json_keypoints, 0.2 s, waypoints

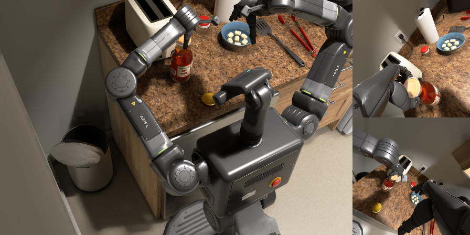R 334 -161 1299, 0 0 -100, 100 0 0, 96, tips 15 -12 123, 21 106 124, 4 106 125, -13 107 122, -28 104 102. L 522 -61 1128, 1 1 -100, -91 41 0, 54, tips 15 -14 124, 21 -83 125, 4 -84 125, -12 -79 121, -28 -89 109. Camera -423 543 2217, 49 -31 -82, -48 -88 5
{"right": {"points": [334.0, -161.9, 1419.1, 275.9, -161.4, 1299.2, 391.9, -161.6, 1299.1], "thumb": [14.9, -12.0, 123.1], "index": [21.1, 105.6, 124.2], "middle": [3.9, 106.3, 125.3], "ring": [-12.6, 106.7, 121.6], "little": [-28.2, 104.3, 102.2]}, "left": {"points": [520.8, -61.8, 1247.6, 487.6, -46.0, 1127.5, 555.5, -76.2, 1127.7], "thumb": [15.4, -14.3, 124.3], "index": [21.2, -83.3, 125.4], "middle": [3.7, -84.1, 125.1], "ring": [-12.4, -79.4, 121.3], "little": [-27.8, -88.6, 109.3]}}

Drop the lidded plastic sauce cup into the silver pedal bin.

{"right": {"points": [333.6, -161.5, 1419.2, 275.6, -161.1, 1299.2, 391.6, -161.3, 1299.2]}, "left": {"points": [558.2, 7.9, 1267.6, 529.8, 14.5, 1147.3, 589.6, 3.6, 1147.9], "thumb": [15.3, -18.0, 123.6], "index": [21.0, -80.9, 125.4], "middle": [3.8, -82.0, 124.9], "ring": [-12.9, -79.7, 121.2]}}
